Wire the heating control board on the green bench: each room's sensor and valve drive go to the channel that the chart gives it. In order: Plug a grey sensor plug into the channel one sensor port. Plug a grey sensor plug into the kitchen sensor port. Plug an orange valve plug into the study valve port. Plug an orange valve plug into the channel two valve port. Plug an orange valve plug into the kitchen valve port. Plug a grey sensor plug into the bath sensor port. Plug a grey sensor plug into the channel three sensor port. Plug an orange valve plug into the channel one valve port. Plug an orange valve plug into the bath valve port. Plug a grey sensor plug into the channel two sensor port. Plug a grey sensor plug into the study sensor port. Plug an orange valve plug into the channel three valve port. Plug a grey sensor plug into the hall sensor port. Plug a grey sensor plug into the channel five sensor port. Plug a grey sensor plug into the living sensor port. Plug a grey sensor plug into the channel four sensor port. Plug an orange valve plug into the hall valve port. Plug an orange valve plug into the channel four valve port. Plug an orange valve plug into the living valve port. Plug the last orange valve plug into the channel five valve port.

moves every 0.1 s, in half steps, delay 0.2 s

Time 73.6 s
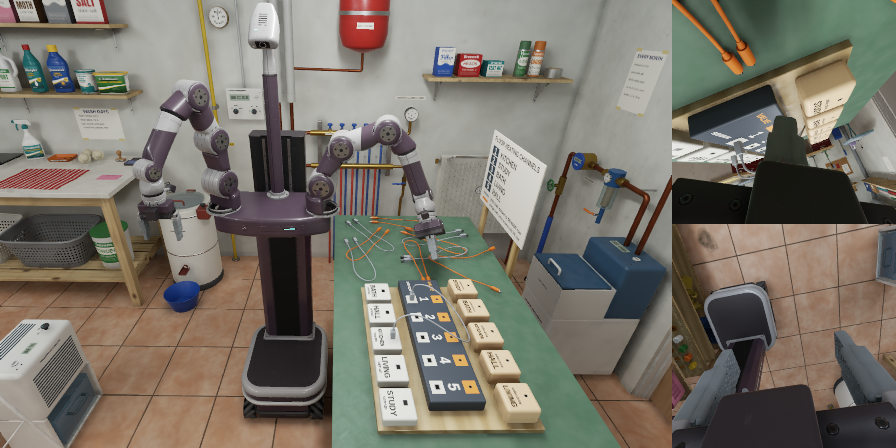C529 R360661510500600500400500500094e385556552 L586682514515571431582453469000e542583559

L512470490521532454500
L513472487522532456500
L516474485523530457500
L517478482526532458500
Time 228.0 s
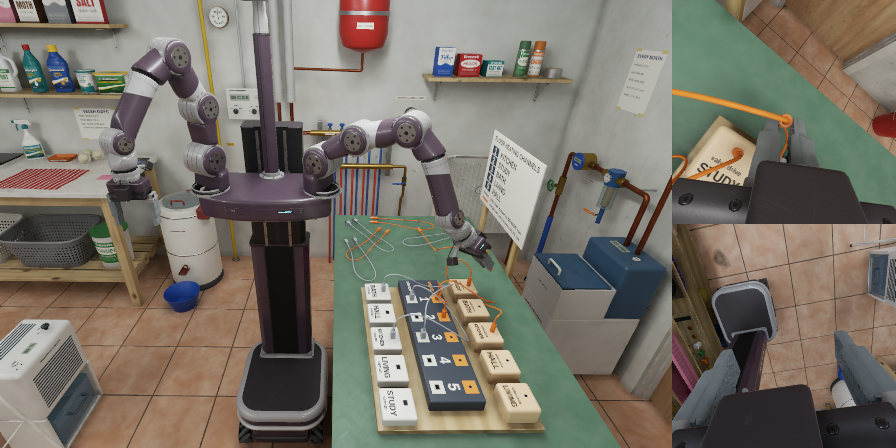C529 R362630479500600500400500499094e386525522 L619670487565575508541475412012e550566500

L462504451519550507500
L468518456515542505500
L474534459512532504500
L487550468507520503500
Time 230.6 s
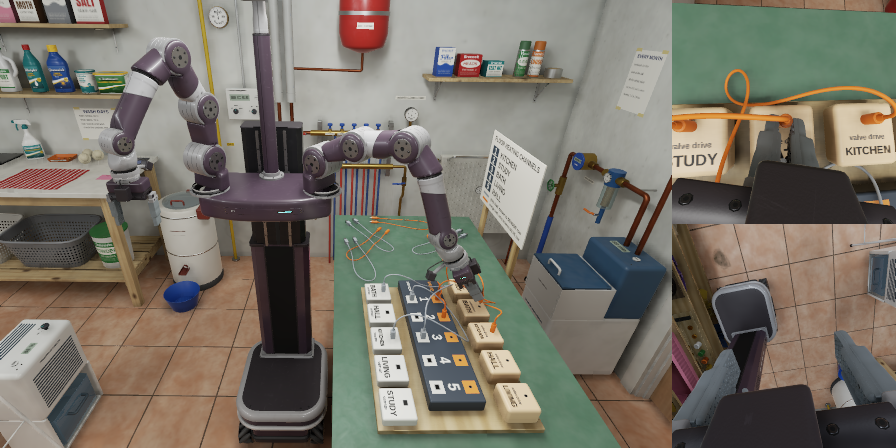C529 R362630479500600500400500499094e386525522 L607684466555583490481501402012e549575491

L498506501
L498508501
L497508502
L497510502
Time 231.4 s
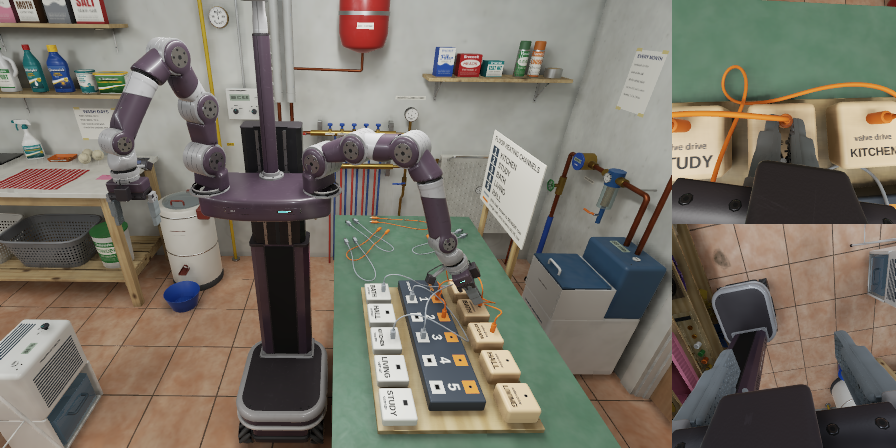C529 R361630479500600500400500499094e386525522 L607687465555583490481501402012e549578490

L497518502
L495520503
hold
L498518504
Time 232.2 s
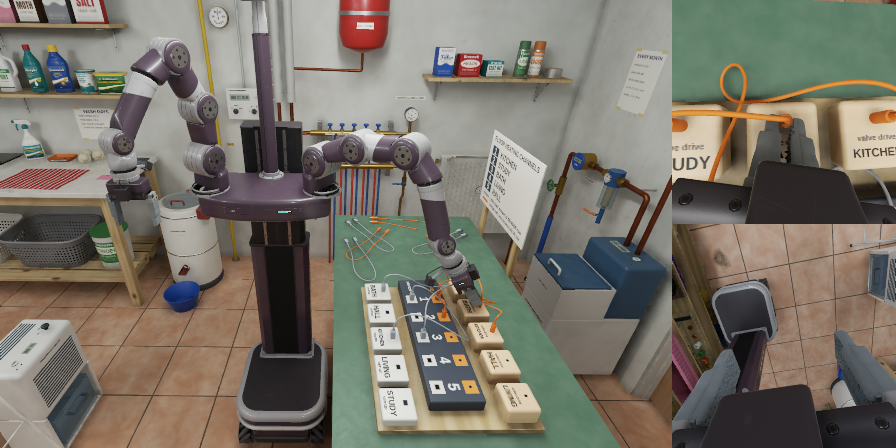C529 R361630479500600500400500499094e386525522 L607688465555583490481501402012e550579490

L499500503500500504515
hold
hold
hold
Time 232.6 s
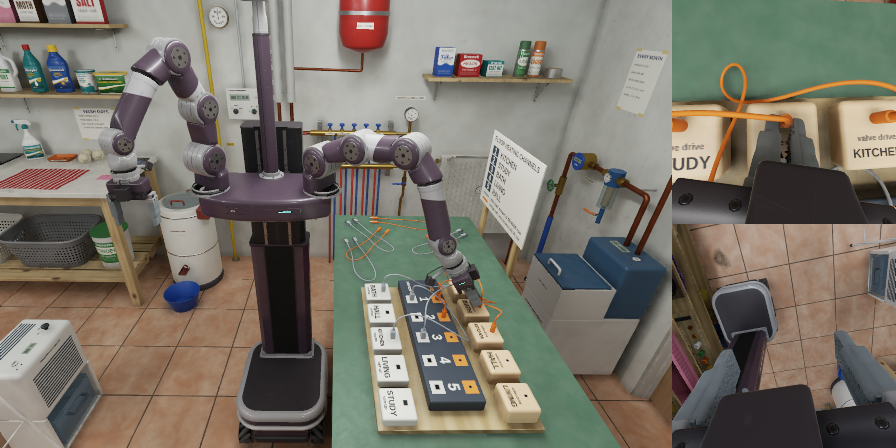C529 R362630479500600500400500499094e386525522 L607688465555583490481500402012e550579490

L497496502
hold
hold
Re500498500 Le493504504
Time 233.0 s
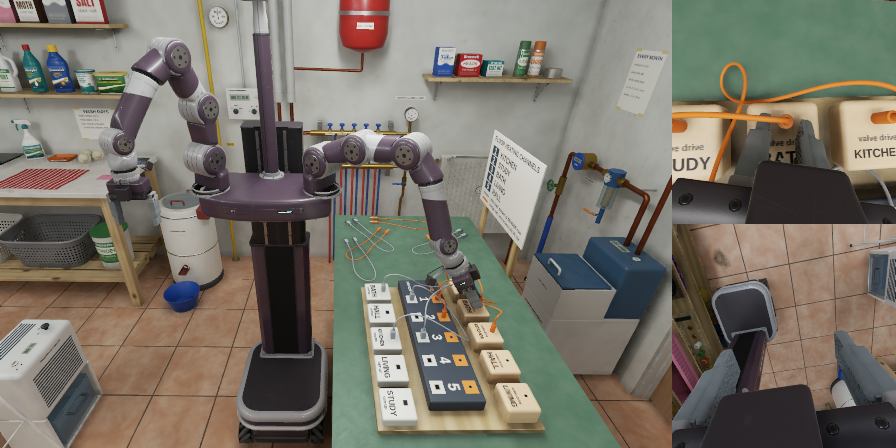C529 R362630479500600500400500499094e386525522 L607689465554584490481500402027e550579491

hold
Re500498500 Le488506507
L487478506
L470448509
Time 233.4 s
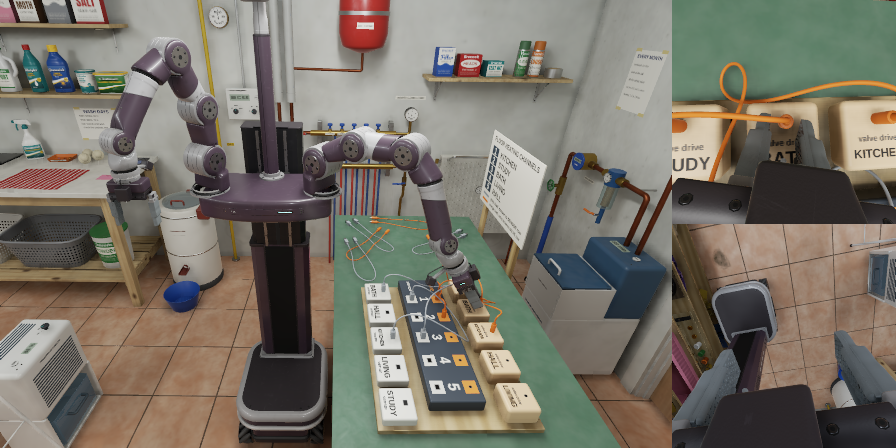C529 R362630479500600500400500499094e386525522 L607689465554584490481500402027e549579491

L467414516502502499500
L474388523502504499500
L495392529506512498500
L517418532510526496500
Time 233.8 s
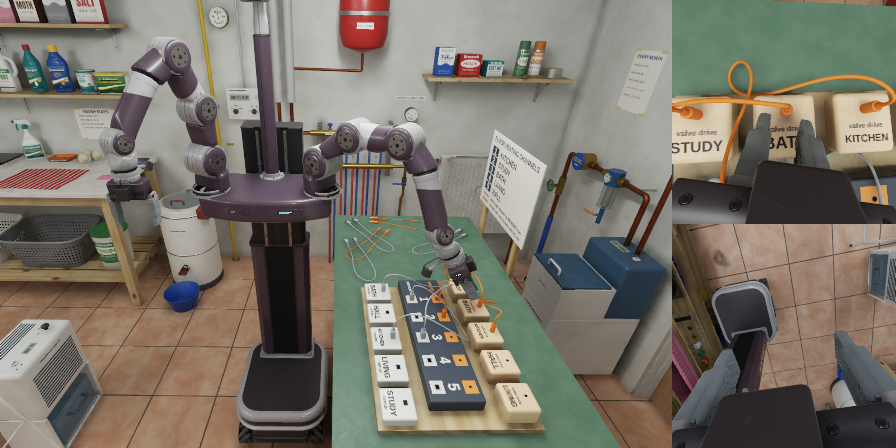C529 R362630479500600500400500499094e386525522 L604682466554584490481500402027e544570494

L536452534516540495500
L545478538522548493500
L543492546525552494500
L537498555527554495500
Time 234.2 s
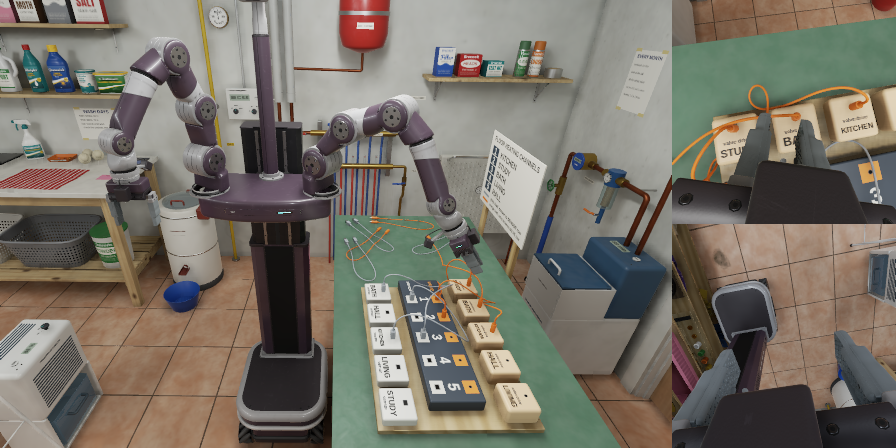C529 R361630479500600500400500499094e386525522 L606662473554583485463508407027e542556502

L530498566532552494500
L524498575533550496500
L520498584537548498500
L516500594539548499500
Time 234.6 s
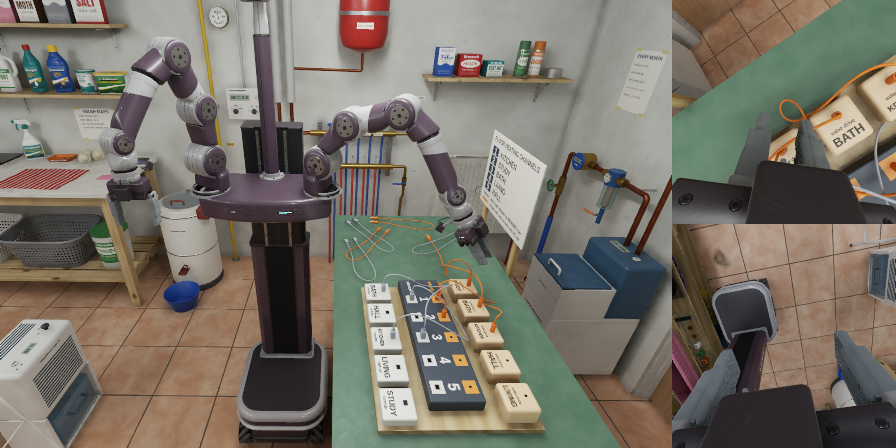C529 R362630479500600500400500499094e386525522 L614661484551584481432526432027e546558511

Re500502500 L512502594537544498500e530482536
Re500504500 L510502591535536499500e526484533
L507502590534532498500e516494533
Re500498500 L506502600538534497500e503504538
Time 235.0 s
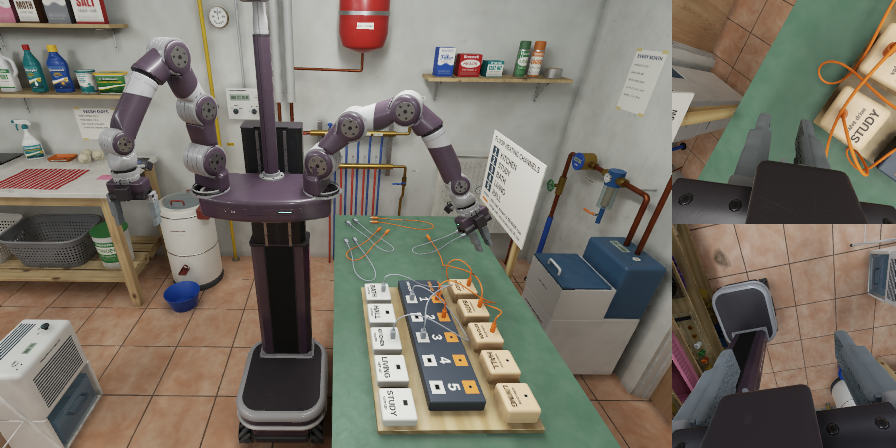C529 R362630479500600500400500499094e386525522 L618661499547587486415539464027e550556520

L507498616544536498500e502506544
L511492630550538497500
L513494629550538497500
L512494625550536497500
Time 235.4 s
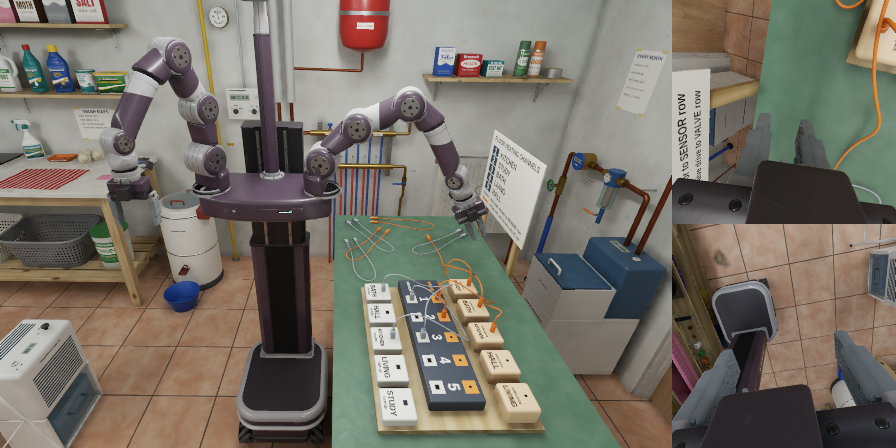C529 R362630479500600500400500499094e386525522 L621662522545589498411545504027e552555528

L510494621550536497500
L508496618550536497500
L507500616550536497500
L507516609549536495500
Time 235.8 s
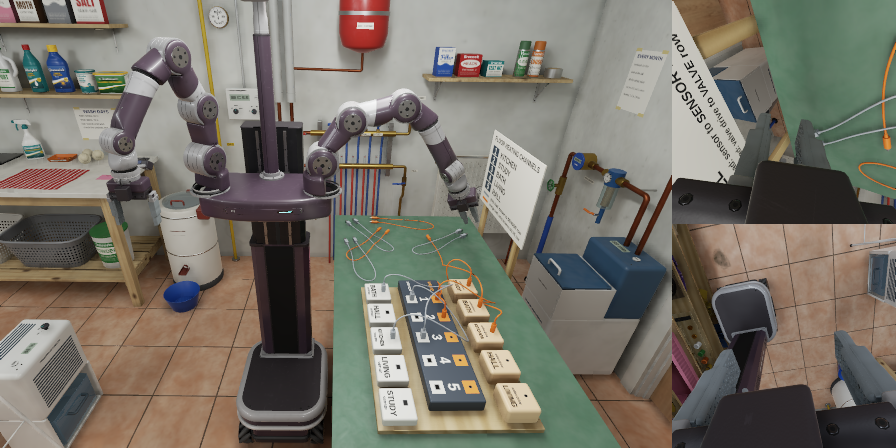C529 R362630480500600500400500499094e386525522 L624661549549585516419538544027e550559538

L506536603549534495500
L504564589546532495500
L502588574540530496500
L500600557528522496500
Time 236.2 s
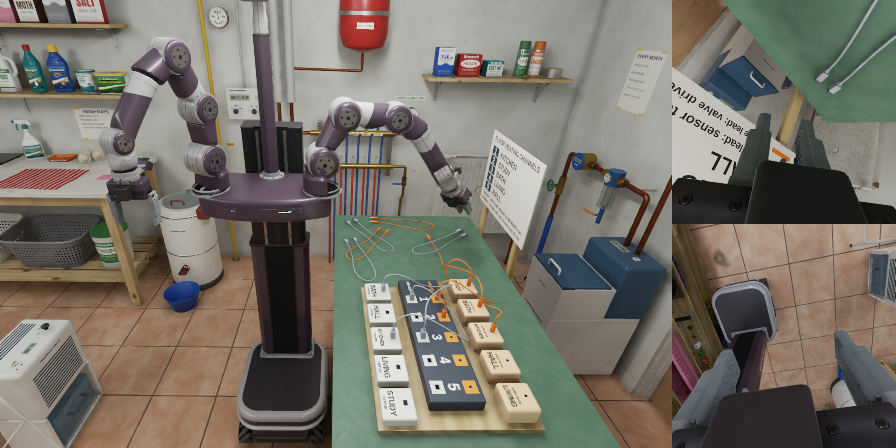C529 R362630480500600500400500499094e386525522 L626664570556577529434521572027e545572546

L501602542518514495500
L501590528510508496500
L499574517505504497500
L497542507e502546503
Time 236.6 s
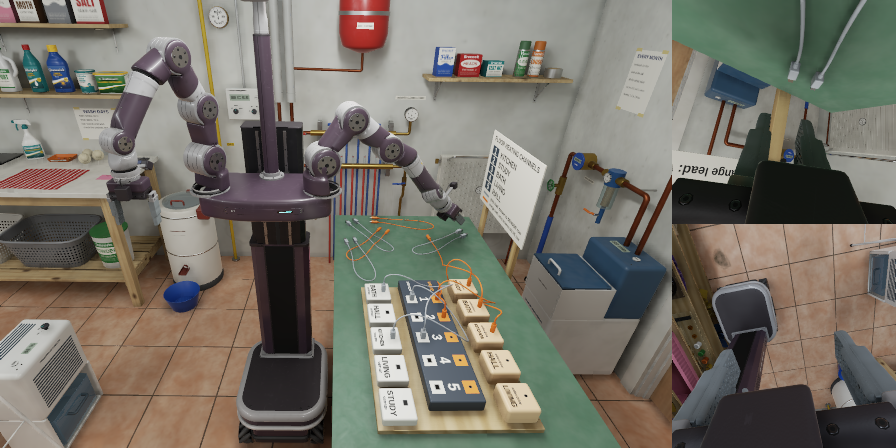C529 R362630480500600500400500499094e386525522 L627685586565567536450501587027e542598551

hold
L498500497
hold
hold
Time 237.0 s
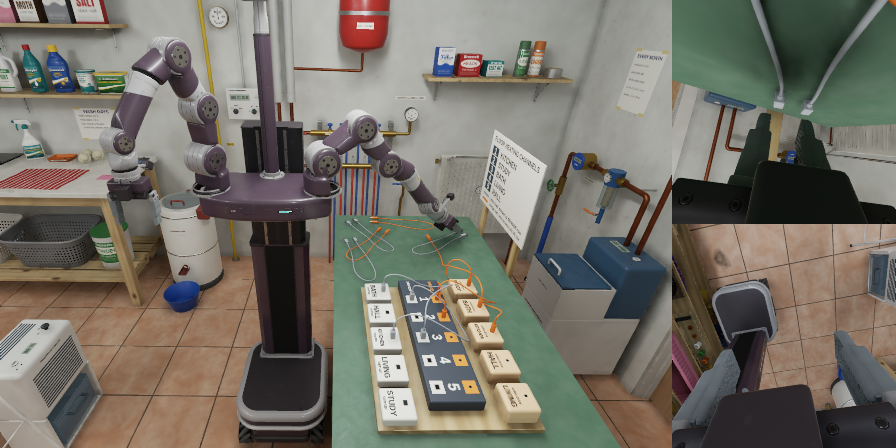C529 R362630480500600500400500499094e386525522 L628696589566565537452500588027e542609553

hold
hold
L498498497
hold
L498498497
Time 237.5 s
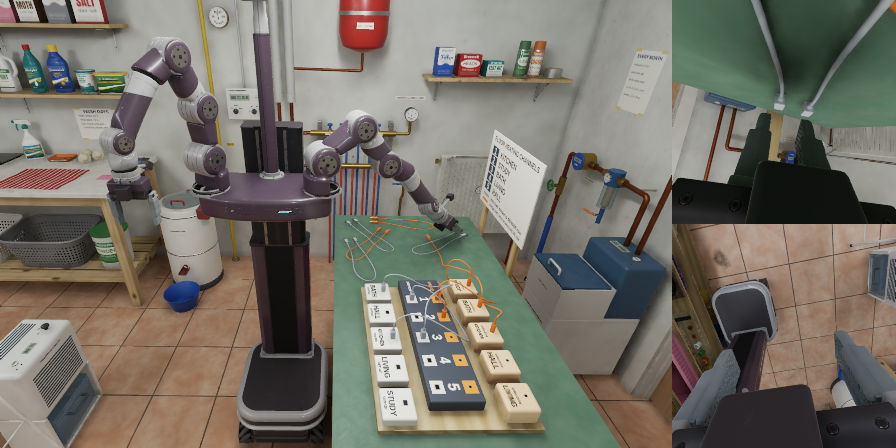C529 R362630480500600500400500499094e386525522 L628696589566565537452500588027e542610553

hold
hold
hold
L519506507500498500500
L537514514
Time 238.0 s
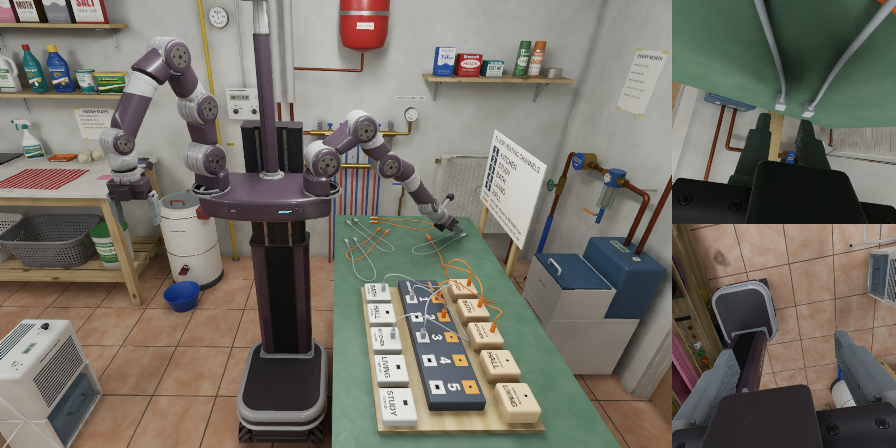C529 R362630480500600500400500499094e386525522 L628696588566565537452500588027e542610552

L539520518
L532520513500498500500
L520518509
L510518505500500500500
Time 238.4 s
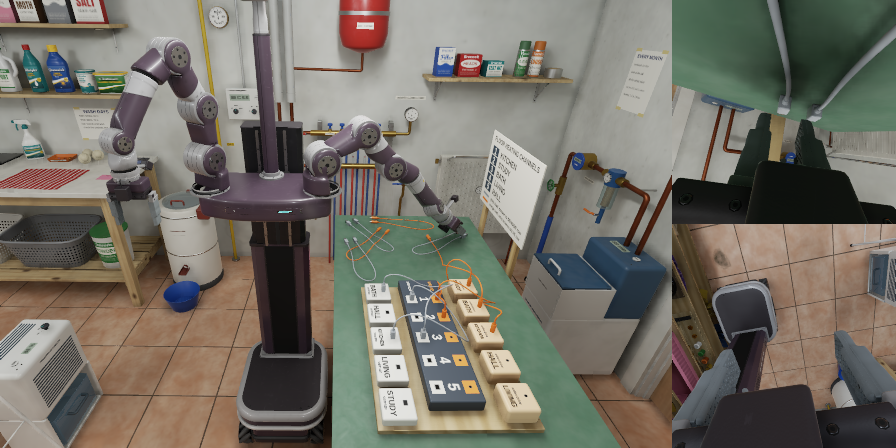C529 R362630480500600500400500499094e386525522 L634699591566566537451500587027e547613554

L505514504
L503510501500500500493
L502504499
hold
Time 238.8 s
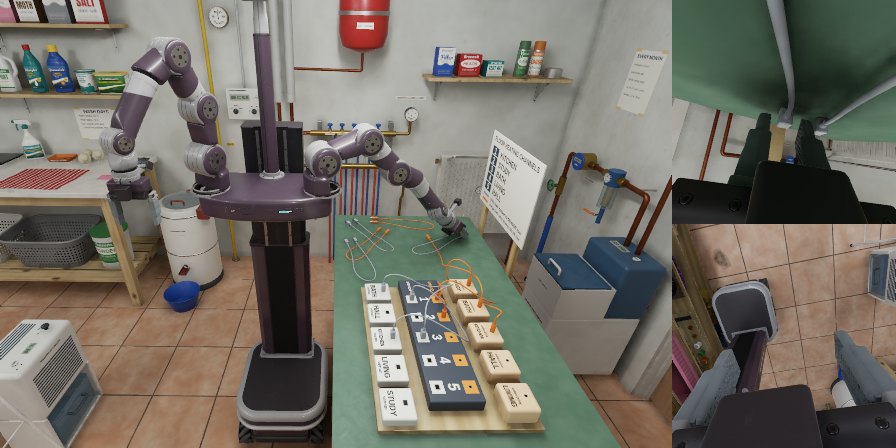C529 R362630480500600500400500499094e386525522 L637703593565566537450500587027e551618556

hold
L497498499500500500480
hold
hold
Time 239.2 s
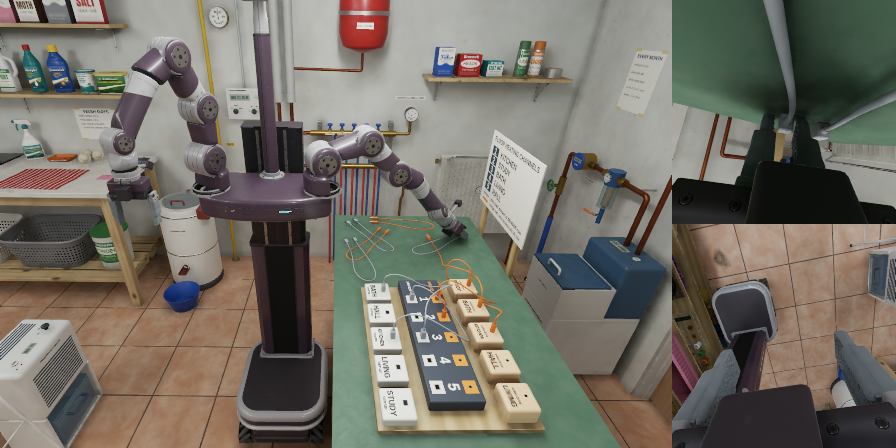C529 R362630480500600500400500499094e386525522 L638704593565566537450500587020e551619556

hold
L497492499
L496460498
L496424493499500498500
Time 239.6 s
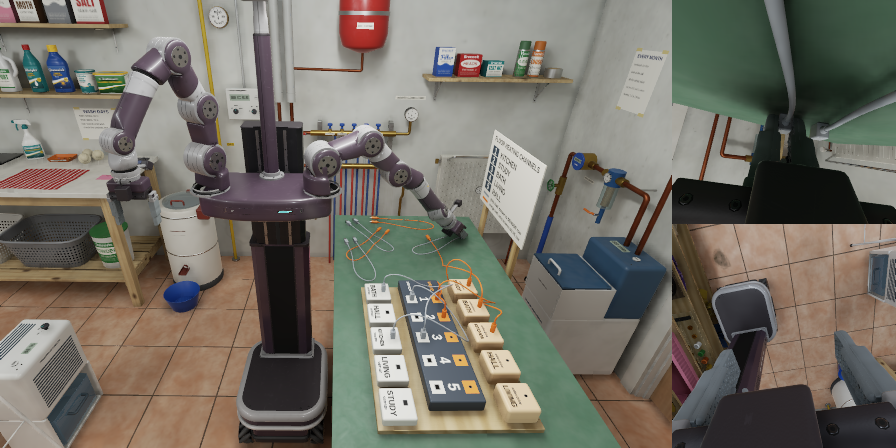C529 R362630480500600500400500499094e386525522 L638704593565566537450500587012e551619556

L494398490488498500500
L493388485478496502500
L488382477468492506500
L484382463462490507500
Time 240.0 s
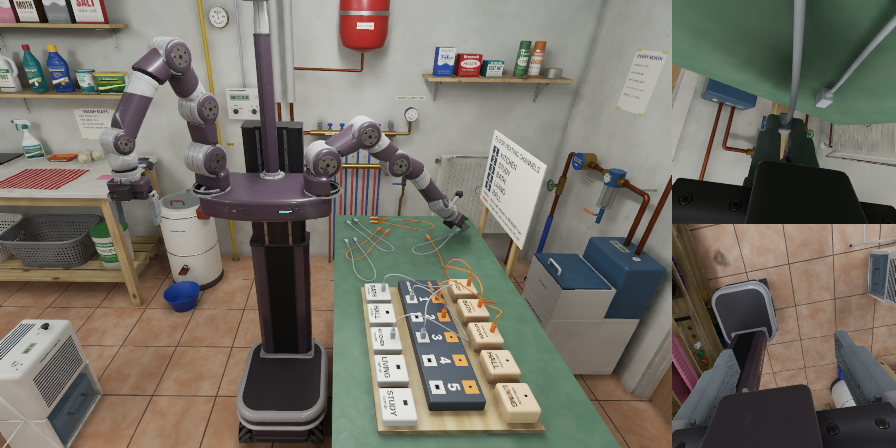C529 R362630480500600500400500499094e386525522 L637691591565567536450503586012e550606555

L470402434458490508500
L456428405457490511500
L446460385458490512500
L442486374458490512500
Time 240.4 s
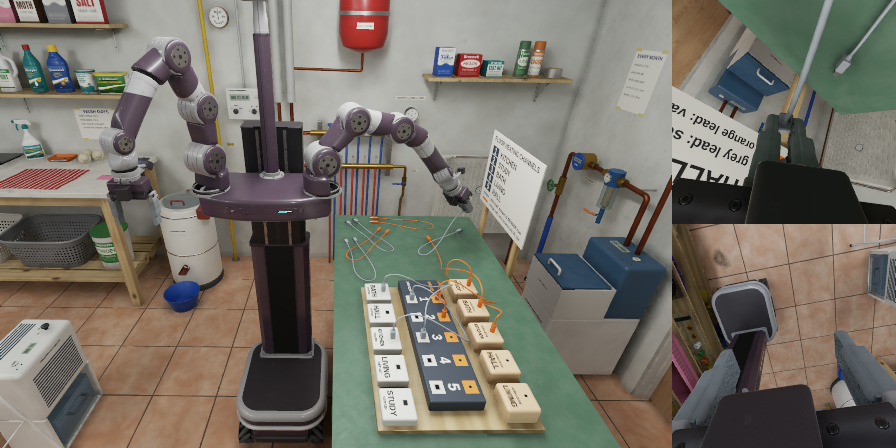C529 R362630480500600500400500499094e386525522 L634668583561576522444522580012e550577555

L440500370461488513500
L438502371460488516500
L438502371461488517500
L438500371461486517500
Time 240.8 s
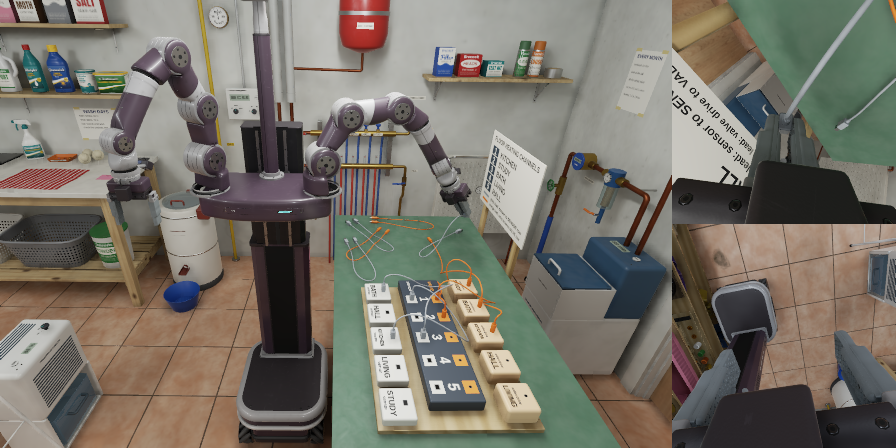C529 R362630480500600500400500499094e386525522 L622663559554584503435539566012e547562548

L438500371462486519500
L433500372463488521500
L430500374464488522500e489484457
L428498378464486522500e486488459
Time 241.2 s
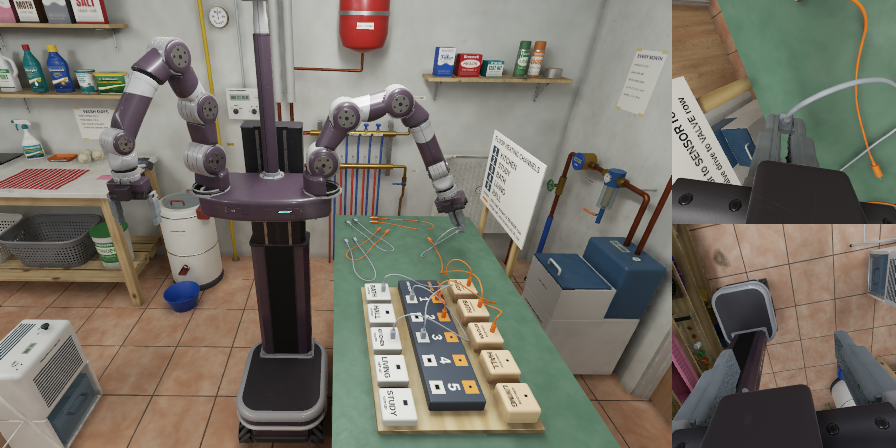C529 R362630480500600500400500499094e386525522 L610664532544589485424545547012e545555539

L423498381464486525500e486492459
L421496382465488527500
L418498381468488527500
L419496383469486529500
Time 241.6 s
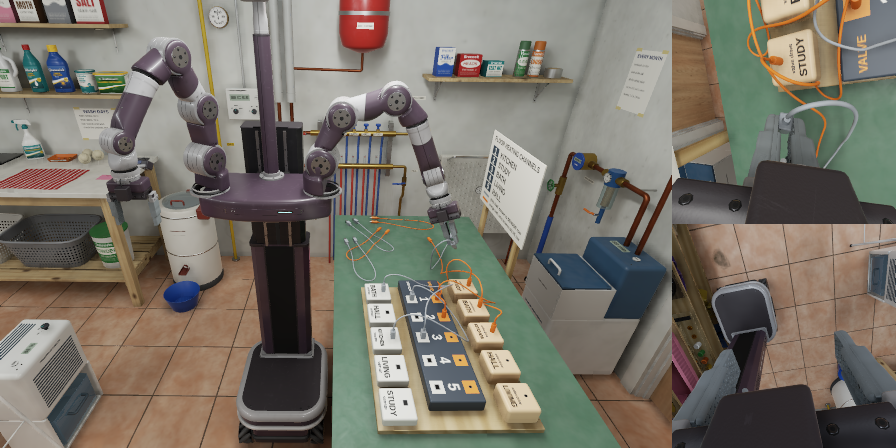C529 R362630479500600500400500499094e386525522 L597664510534589470414542530012e542552530

L418498384470488531500
L418500384470488531500
L420512387471488533500
L424528394473490531500
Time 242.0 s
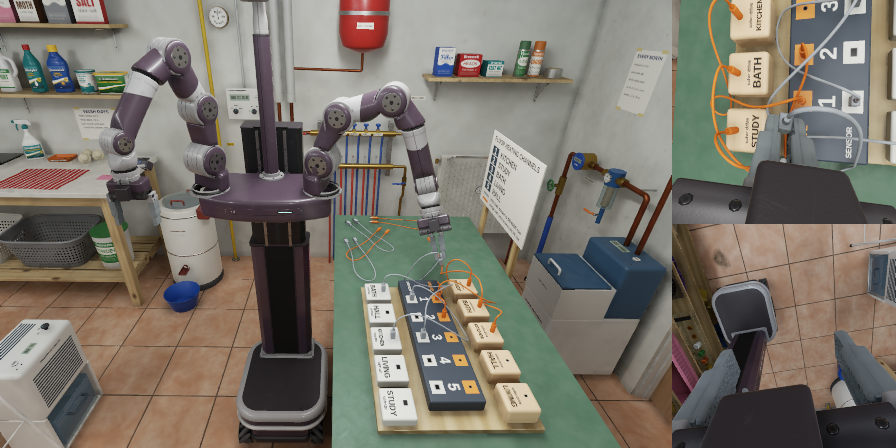C529 R362630479500600500400500499094e386525522 L581663486520586453405529512012e539552520

L441552417478492528500
L458570444482494523500
L475576468490496514500
L486568485495498503500
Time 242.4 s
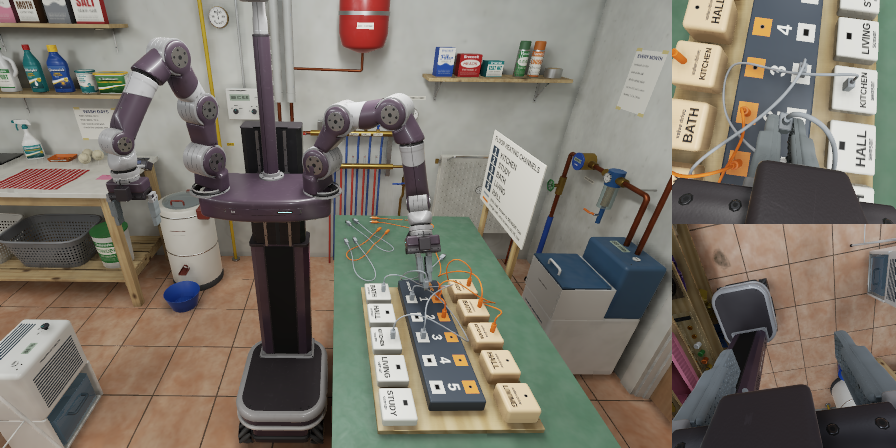C529 R361630479500600500400500499094e386525522 L565668463506579439400508501012e541559509

L492540495
L496512500
hold
hold
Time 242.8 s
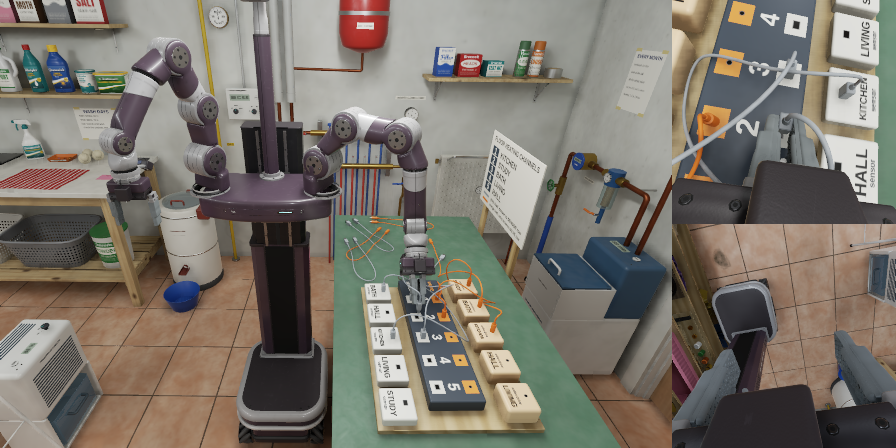C529 R362630479500600500400500499094e386525522 L560683457501576434400499498012e545573504

hold
hold
L499500503
hold
hold
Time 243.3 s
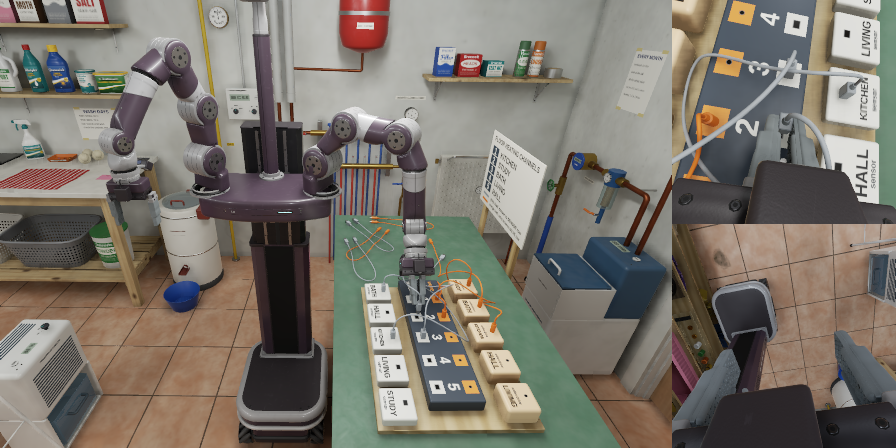C529 R362630479500600500400500499094e386525522 L560684457501575434400500498012e545573504

hold
L499500503
L499504503497500499500
L499508503496500500500
L498508504496500500500
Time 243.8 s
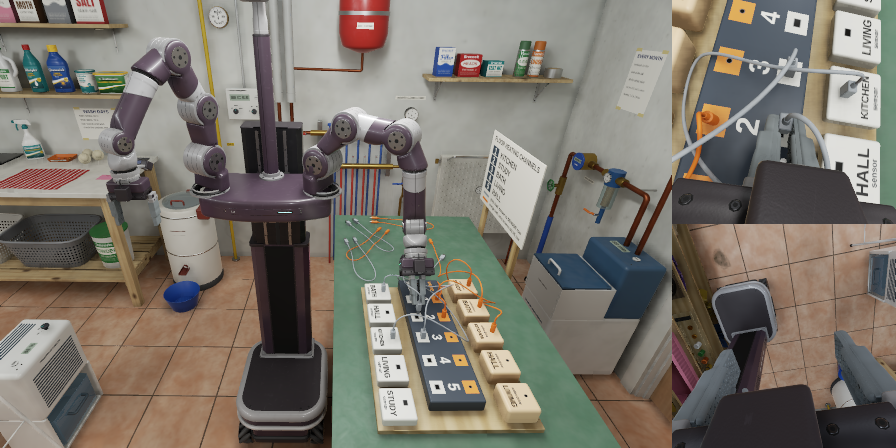C529 R362630479500600500400500499094e386525522 L560684457501575434400500498012e545573504

L498508504496500500500
L498508504494500499500
L497508502
L498506501
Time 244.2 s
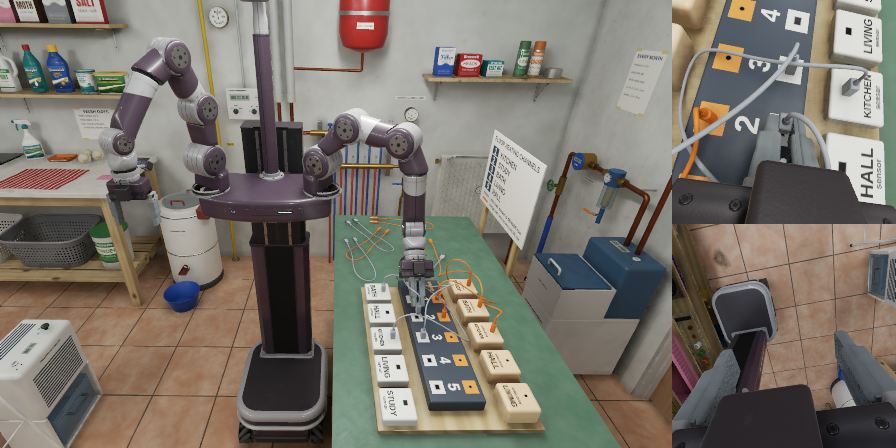C529 R362630479500600500400500499094e386525522 L560686457501573432400500498012e547576505

L498506501
L498508501
L498510501
L498510501
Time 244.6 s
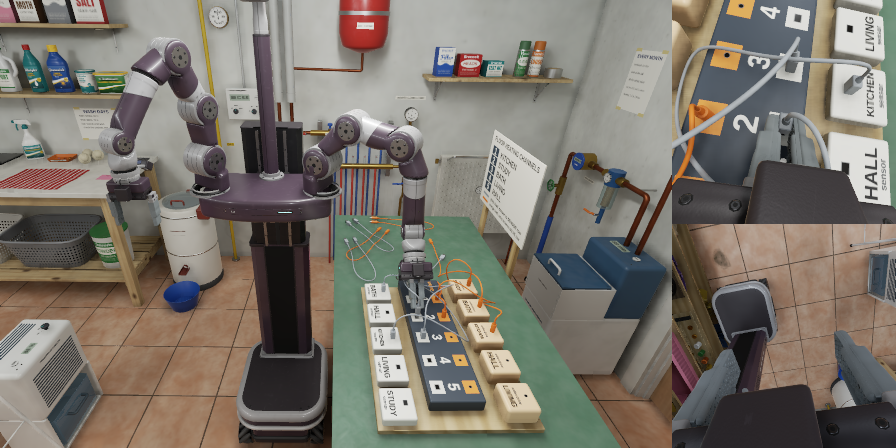C529 R362630479500600500400500499094e386525522 L560688458501572431400500498012e547578505

L499510503
L498512501
L498514501
L498512501
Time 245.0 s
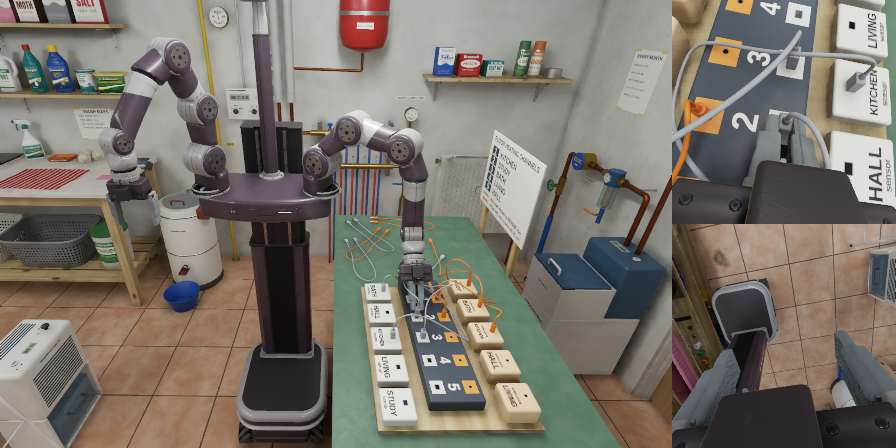C529 R361630480500600500400500499094e386525522 L560690458501572430400500498012e548580505

L498514501
L498518501
L498520501
L498516501
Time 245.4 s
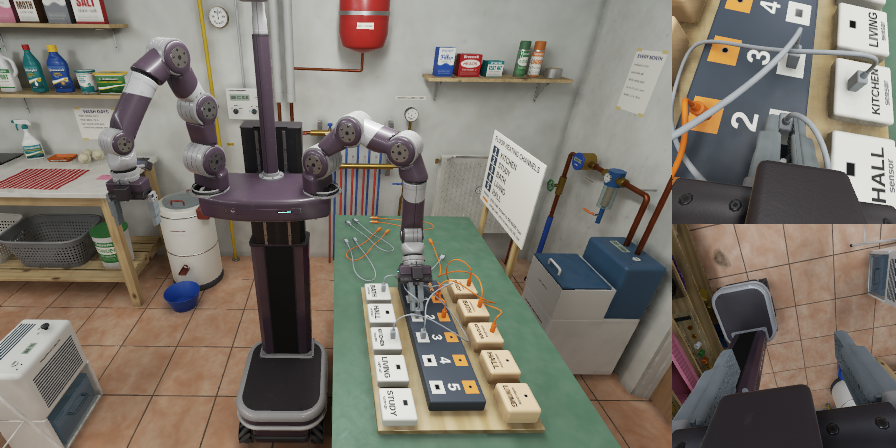C529 R361630480500600500400500499094e386525522 L560691458502571430400501498012e548582505

L500500500503500501500
hold
hold
hold
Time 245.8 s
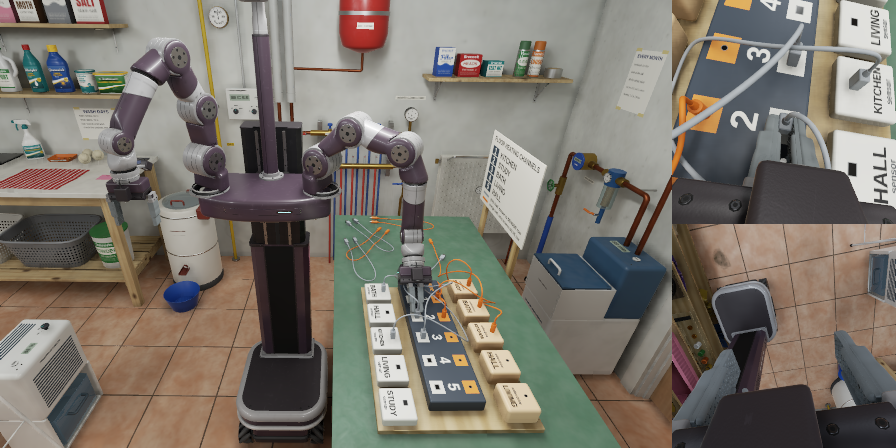C529 R361631480500600500400500499094e386525522 L560692458501572430400500498012e549583505

hold
hold
L498502501500500500515
hold
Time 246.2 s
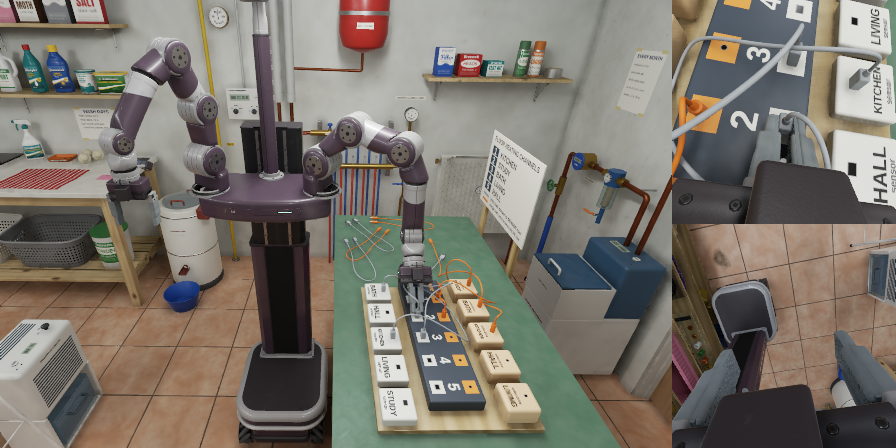C529 R361630480500600500400500499094e386525522 L560692458501572431400500498012e548582504

hold
hold
L499484513
L499458532
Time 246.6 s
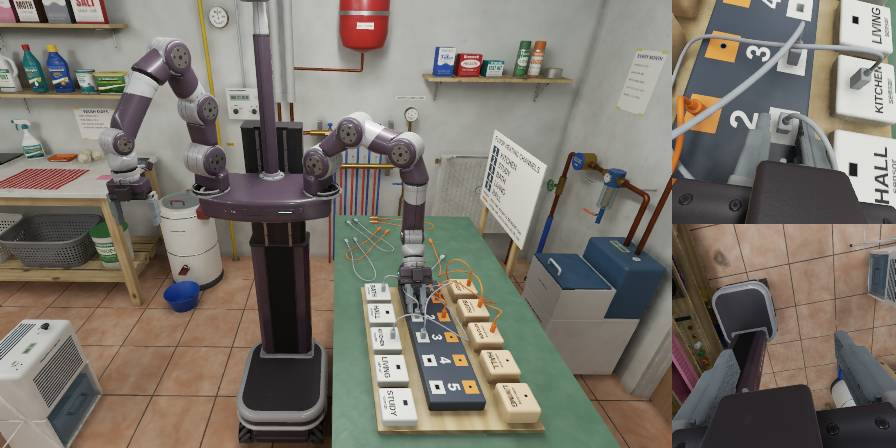C529 R362630479500600500400500499094e386525522 L560692457501572431400500498027e549583504

L500428545
L501402547
L503398543507502496500
L509412537519504488500
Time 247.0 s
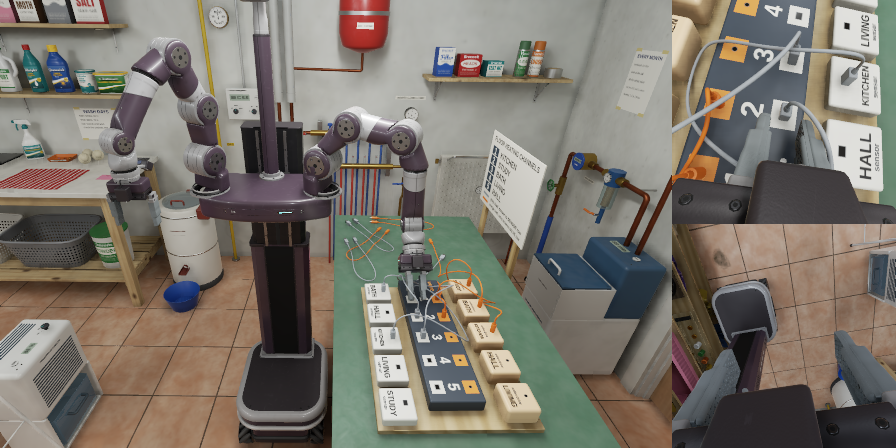C529 R362630479500600500400500499094e386525522 L560682464502572431400500498027e548575509

L519436545529506482500
L535452568540506477500
L549468592547508473503
L555482607551510472500
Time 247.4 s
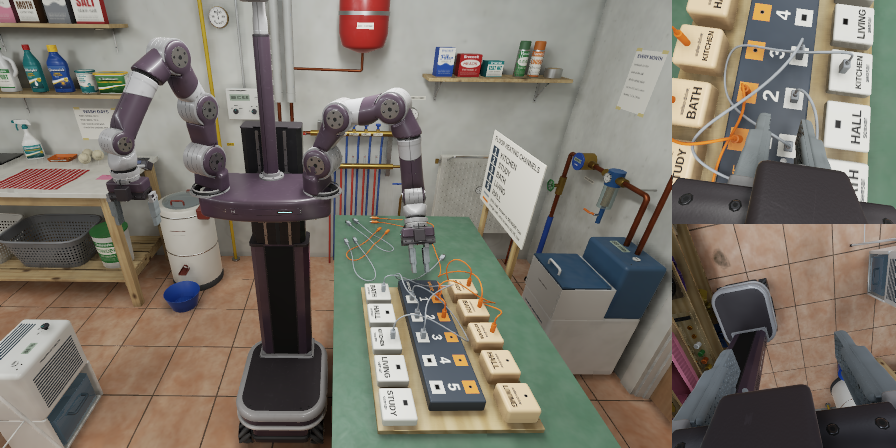C529 R361630479500600500400500499094e386525522 L564665474508581442401510501027e539555516

L558496615553510476500
L560500618556510477500
L558500619557512478500
L559498616558512480500
